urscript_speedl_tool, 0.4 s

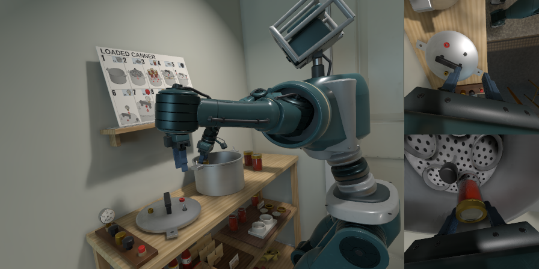R -35 276 995, -36 92 13, -31 1 -95, 57. L -97 195 707, 1 100 -1, 46 -2 -89, 50. Base. Camera 397, -2 13 99, 99 12 0

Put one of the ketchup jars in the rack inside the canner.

speedl(in_tool([0.011, -0.001, 0.023, -0.01, -0.02, 0.00]), a=5) # right
rq_move(146) # right
speedl(in_tool([0.000, 0.000, 0.000, 0.00, 0.00, 0.00]), a=5) # left
rq_move(139) # left
set_base([0.000, 0.000, 0.000])
